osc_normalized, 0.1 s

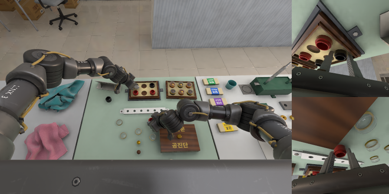R 399 -34 26, 36 35 -87, -71 71 0, 34. L 644 69 31, 32 -39 -86, 78 63 0, 39. Base. Head 0 58. Camera 119 0 722, 53 0 -85, 0 -100 0

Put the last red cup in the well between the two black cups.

[0.038, 0.011, 0.067, 0.000, 0.001, 0.015, 0.44, -0.013, 0.012, 0.084, -0.001, 0.016, -0.001, 0.29, 0.000, 0.000, 0.000, 0.000, 0.000]
